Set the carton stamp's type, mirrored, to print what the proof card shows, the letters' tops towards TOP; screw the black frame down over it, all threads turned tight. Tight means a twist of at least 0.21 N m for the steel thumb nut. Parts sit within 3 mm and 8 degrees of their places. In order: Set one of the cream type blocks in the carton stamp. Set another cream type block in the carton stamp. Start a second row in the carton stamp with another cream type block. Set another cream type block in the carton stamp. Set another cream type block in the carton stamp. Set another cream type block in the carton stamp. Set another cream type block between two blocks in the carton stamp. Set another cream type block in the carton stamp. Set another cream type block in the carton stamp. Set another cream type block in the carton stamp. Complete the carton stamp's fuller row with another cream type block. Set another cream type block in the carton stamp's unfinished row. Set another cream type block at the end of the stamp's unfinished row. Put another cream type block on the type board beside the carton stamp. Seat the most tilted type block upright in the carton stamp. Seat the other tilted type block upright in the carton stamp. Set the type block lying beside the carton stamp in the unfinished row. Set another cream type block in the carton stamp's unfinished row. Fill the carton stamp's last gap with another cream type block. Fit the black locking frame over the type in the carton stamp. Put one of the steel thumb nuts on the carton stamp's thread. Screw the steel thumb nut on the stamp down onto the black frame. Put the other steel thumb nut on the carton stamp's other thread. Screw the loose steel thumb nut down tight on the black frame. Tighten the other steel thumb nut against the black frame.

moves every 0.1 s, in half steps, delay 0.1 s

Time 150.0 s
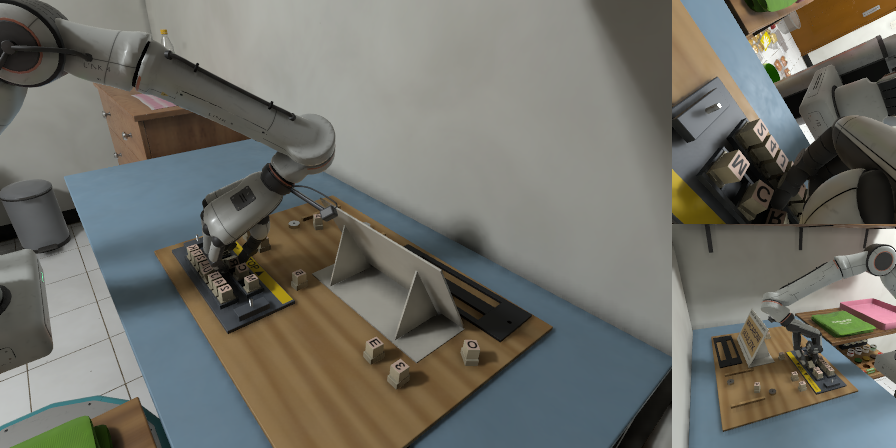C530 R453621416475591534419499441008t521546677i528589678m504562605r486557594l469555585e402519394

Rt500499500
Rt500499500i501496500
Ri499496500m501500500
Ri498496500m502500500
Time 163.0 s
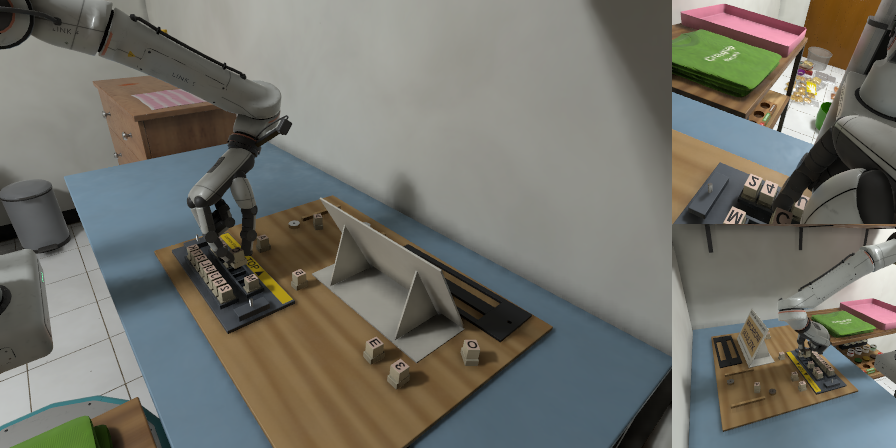C530 R457611410524593471420502440005t518549676i523586678m509564589r486560580l469559572e385509405

R502520494507508505500
R503528493511508504500
R502528494507504503500
R501524498
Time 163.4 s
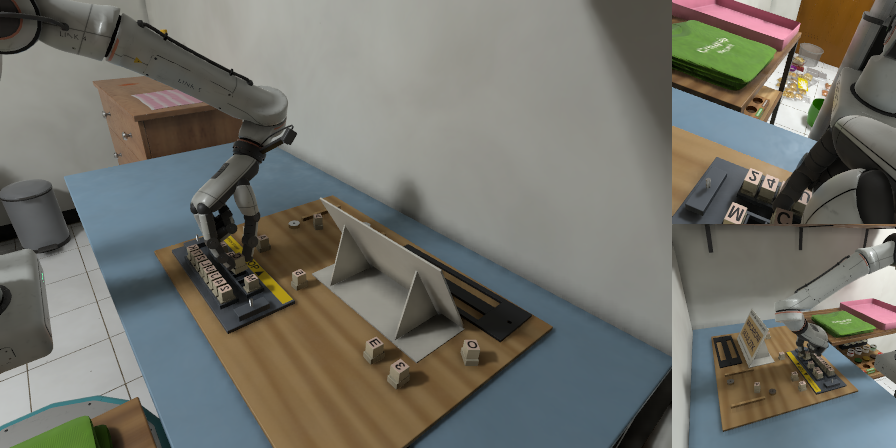C530 R458616409520595475417502444005t517549676i523586678m509564589r486560580l469559572e389511405

R498520499
R499512497
R498512499
R496508499
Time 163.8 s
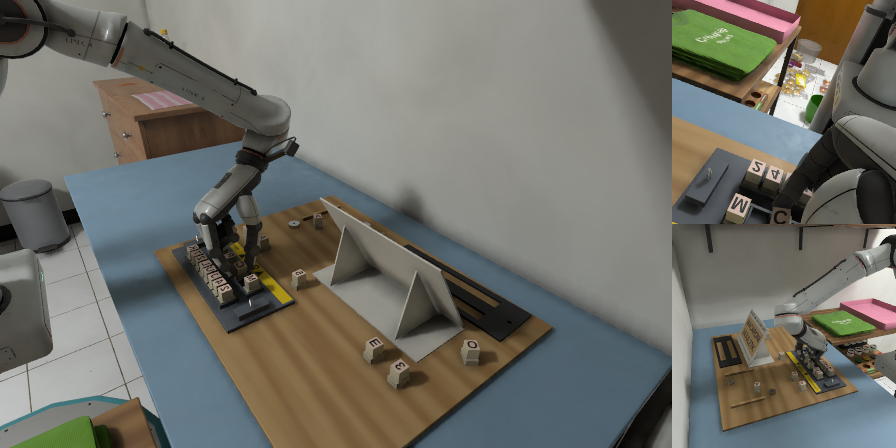C530 R458620409519595475417502444005t518549676i523585678m509564589r486560580l469559572e390512405

R496504499
hold
hold
hold
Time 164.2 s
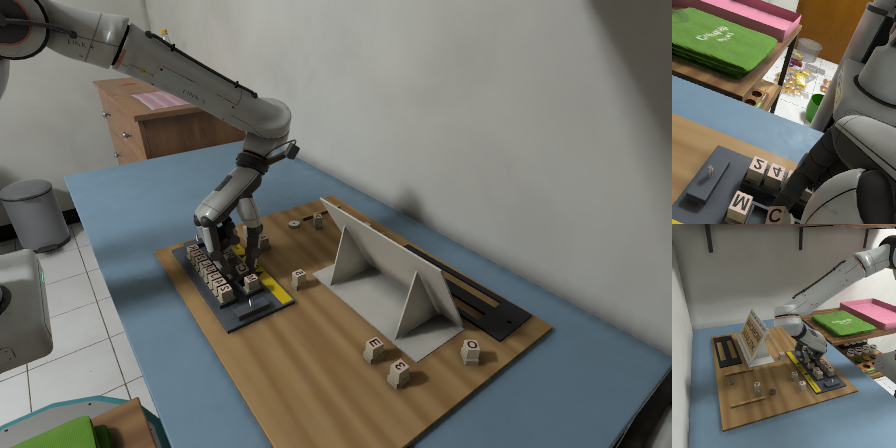C530 R458621409520595475417502444005t519549676i523585678m509564589r486560580l469559572e390512405

R496500499
R499500497
R500500496
R500500496
hold
R499500497
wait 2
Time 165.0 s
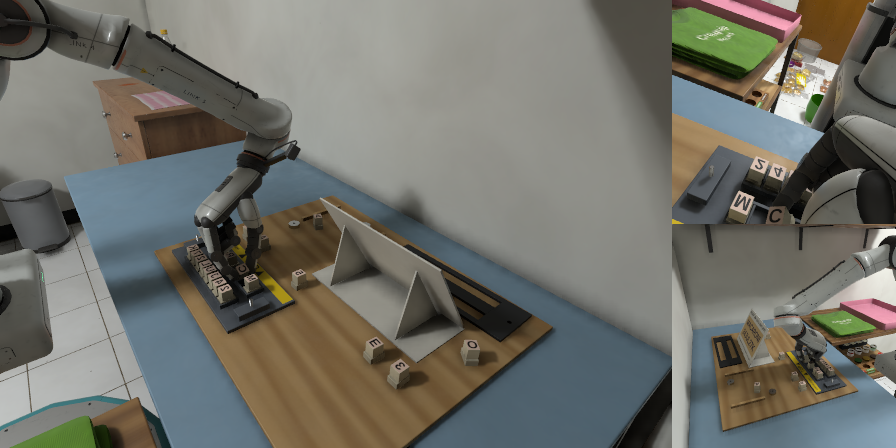C530 R458621409519595475417502444005t518548676i523585678m509564589r486560580l469559572e390512405

Rt501506499i501494499
Rt501500500i500499500
Rt500499500i500501500
Rt500499500i500502500
Rt500499500i500503500
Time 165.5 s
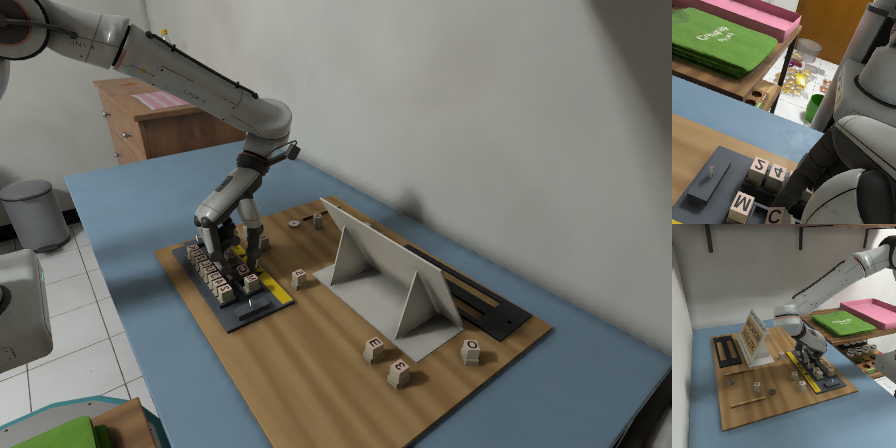C530 R458621408519595475417502444008t518546676i523586678m509564589r486560580l469559572e390512405

Rt500498500i500503500
Rt500497500
Ri499502500
Ri499503500
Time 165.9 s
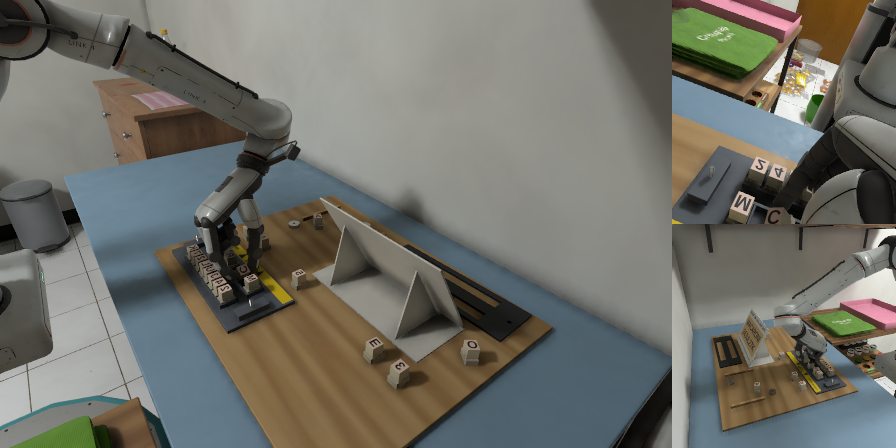C530 R458621408519595475417502444011t518544676i523588678m509564589r486560580l469559572e390512405

hold
hold
Ri499503500
Rr501500500l499500500
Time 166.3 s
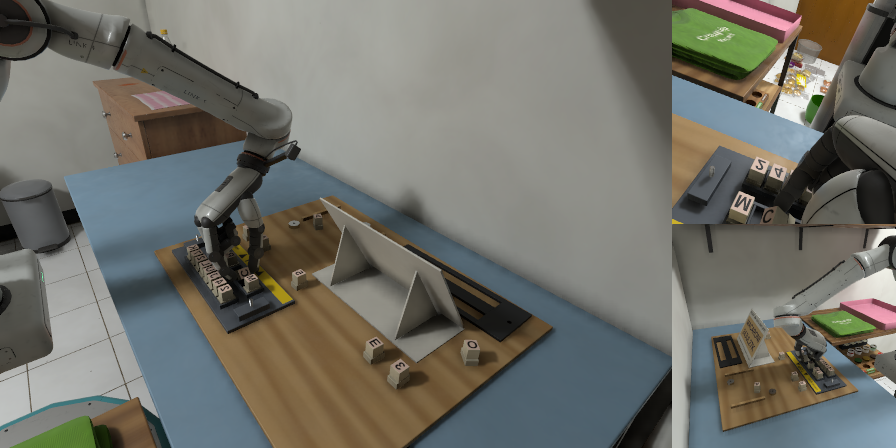C530 R459621408519595475417502444012t518543676i523589677m509564589r486560580l469559572e391512405

hold
R499492497i499504501
R499478497503500499500r499500500l501500500
R501474496510500506500i500502501m500499502r499499501l501499501
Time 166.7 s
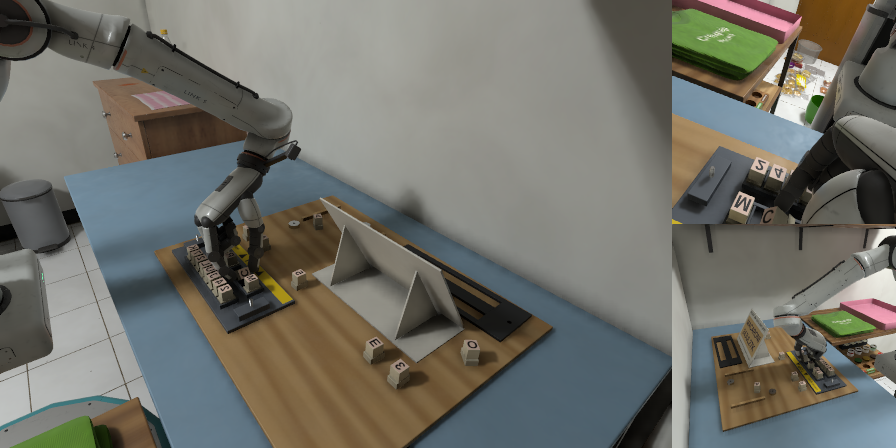C530 R459620408519595475417502444013t518543676i522591678m509564589r487560580l468559572e390512404

R503480493524500516500t501499500i500499500m500500503r499498506l501500504
R507490488532498523500t502499500m500498510r500498505l501498507
R507494488537498527500m500499507r500496506l501499504
R507496488537498527500t502499500m499499510r500499507l501498506
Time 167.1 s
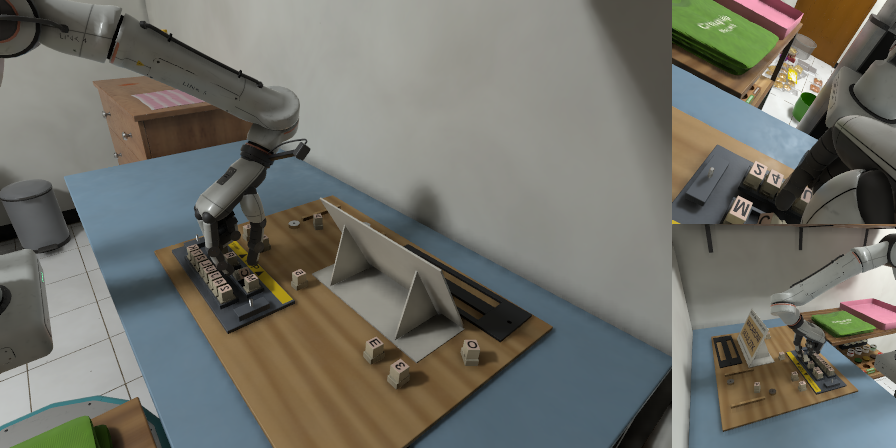C530 R459616408506600493417501444014t520542676i522592678m510562595r486558585l469558578e393512399

R507496488537498525500m499500507l501498505
R507496488537496525500m499500507r500501505l501498504
R506498490537496527500r500500503l500500502
R506500490533496526500m500500502l500500502
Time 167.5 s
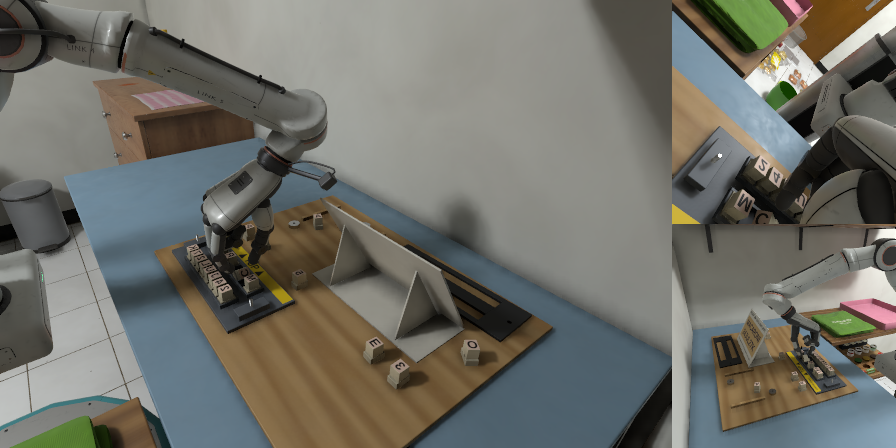C530 R459615407485597521418500442014t521542676i522592678m509562604r486557592l470555583e401517393

R506502491528498522500
R502500494518498514500l501500501
R499500497
hold
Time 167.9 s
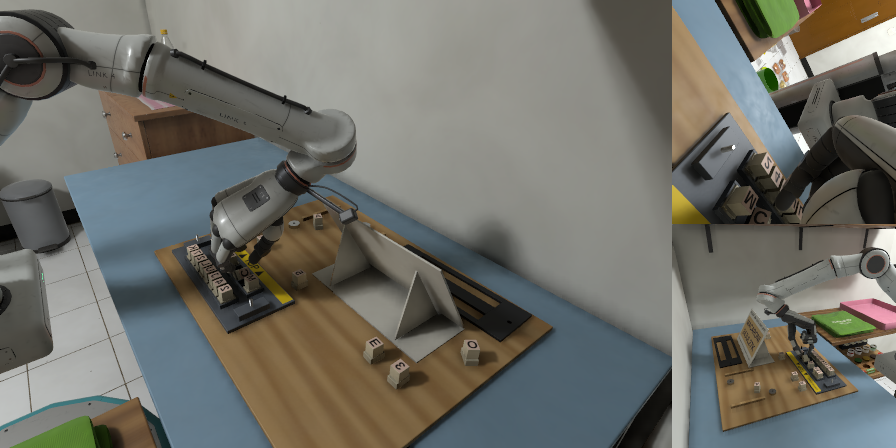C530 R460615406471588537419499441014t521542676i522592678m509561605r486557594l470556585e406523390

hold
Rm499500501
R501500498504500501500
R505504493510498506500
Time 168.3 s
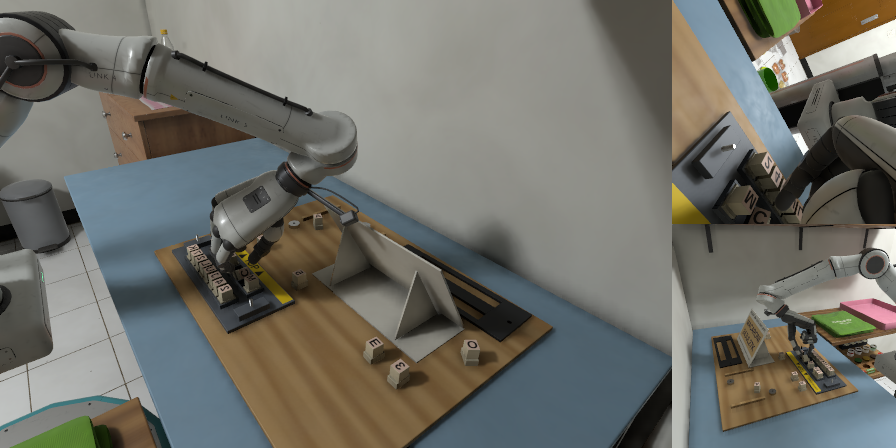C530 R460616406471588537420499441014t521542676i522592678m508561605r486557594l470556585e407523389

R506510491512498509500i501500500
R503514493508498507500
R501512498505498504500
R498512499
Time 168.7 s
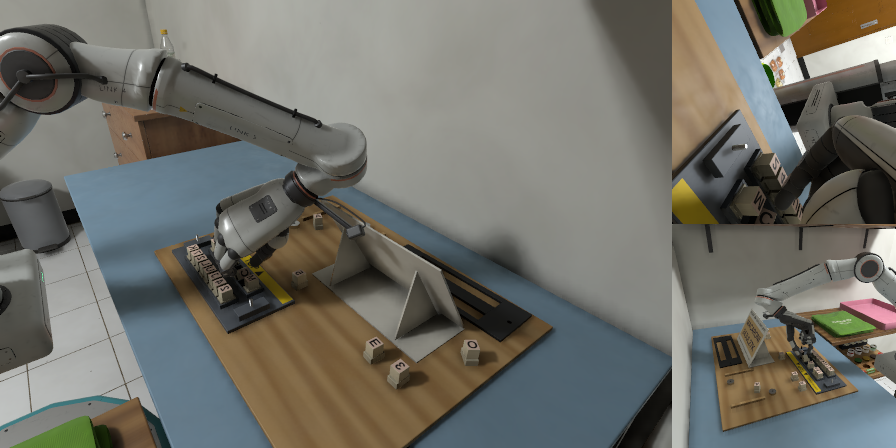C530 R461618405466584543420498439014t521542676i523592678m508561606r486557594l470556585e411528388

R498512499m499500500
R498512499
R498508499
Rm499500500
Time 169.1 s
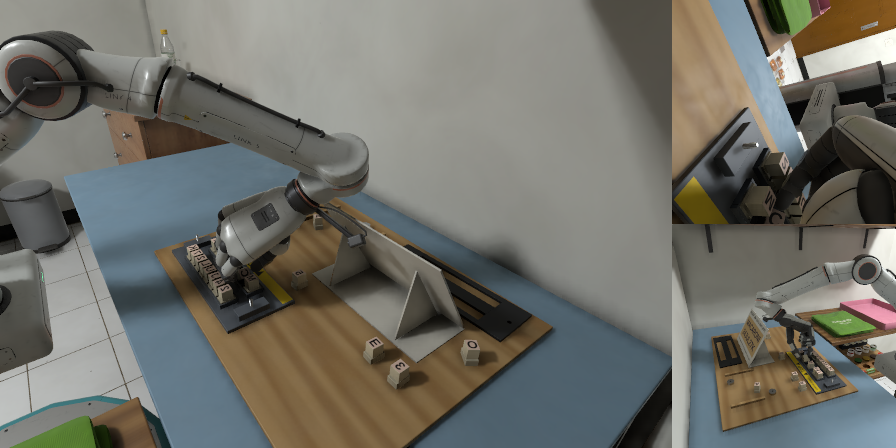C530 R461620406465583543421498439013t521541676i523590678m507561606r486557594l470556585e411529388

hold
hold
R498500499i499503500
Rt500504500i501497500m499501500
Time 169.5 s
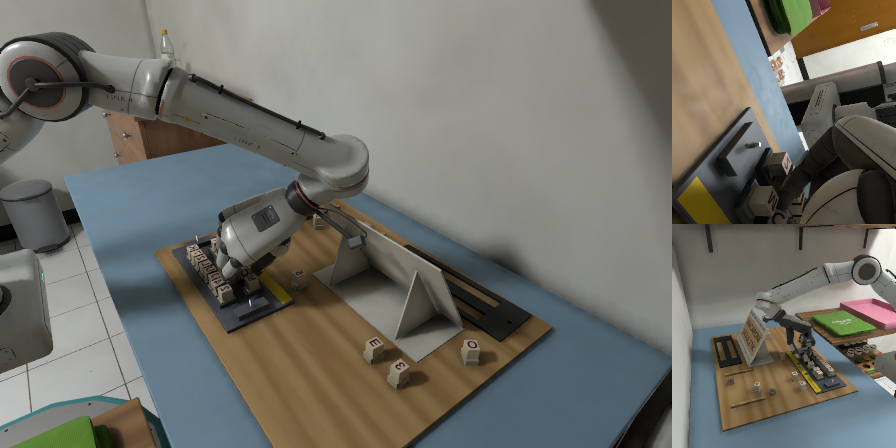C530 R461621405465583543421498439013t521542676i523591678m507561606r486557594l470556585e411529388

Ri502497500
Rt500504500m498500500
R498498499t500504500i501497500
Ri501497500
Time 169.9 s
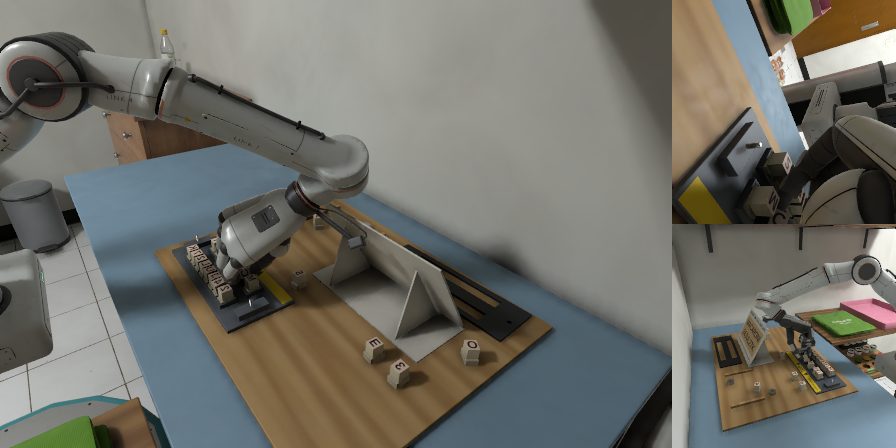C530 R461621405465583543421499439008t521546676i526588678m505562606r486557594l470556585e411529388

Rt500504500i500497500
Rt500501499i498499499m501500500
Rt501506498i499495498m502500497r500501498l500500498
Rt501510497i499490497m502499495r500500496l501500496
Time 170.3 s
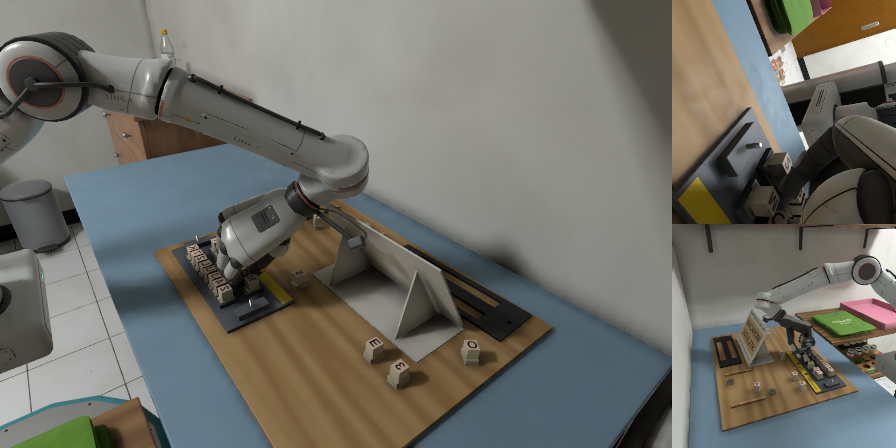C530 R461621405465583543421499439006t521547676i525587678m506561605r486557594l470556584e411529388

Rt501511497i500489497r500500496
Rm501500495r500500496l501501496
Rm501500495r500500496l501501496
Rt502511497i500490497r500500496
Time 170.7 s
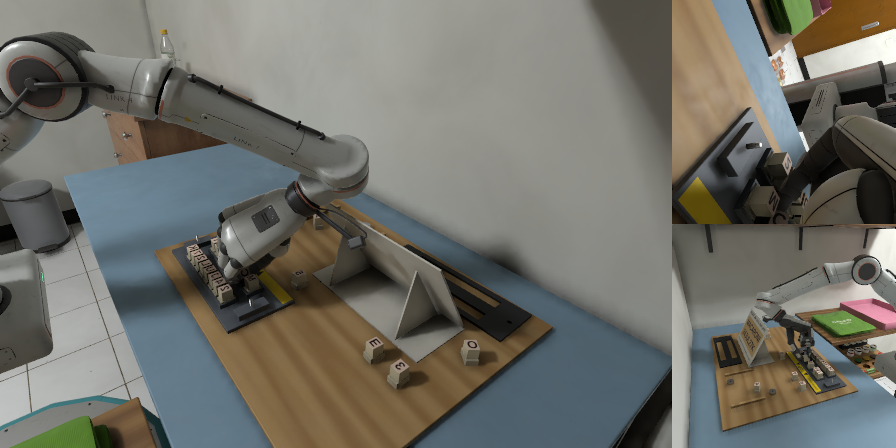C530 R461621405465583543421499439004t521548676i524586678m508561599r486557589l470556580e411529388

Rm501500496r500501496l500501497
R498496499i500490497m501500496r500501496l500501497
R498492499
R498484499t501511497m500501496r499501496l500501497
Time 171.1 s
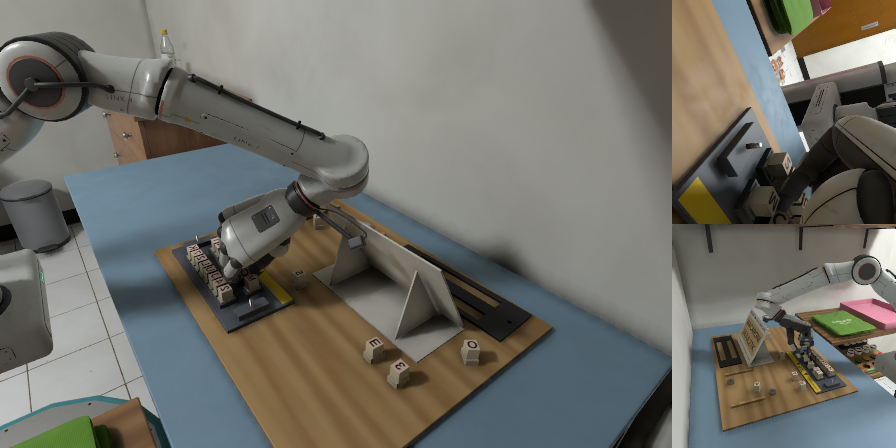C530 R461621405465583543421499439004t521548676i523586678m509561594r487558584l470558575e411528388

R497474501499500497500
R495472502492500493500
R491480507480500486500m500502498r500502499l500501499
R489488513469500479500
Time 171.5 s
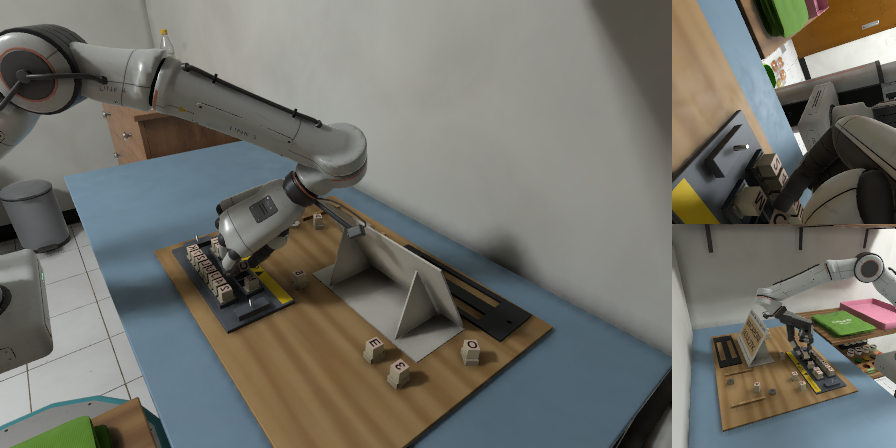C530 R461616405469586540420499440004t520548676i523586678m509562591r486558580l469559573e407523389

R487492516465500473500
R486494514467500474500r499502499
R486492514467500474500
R487494512466502476500
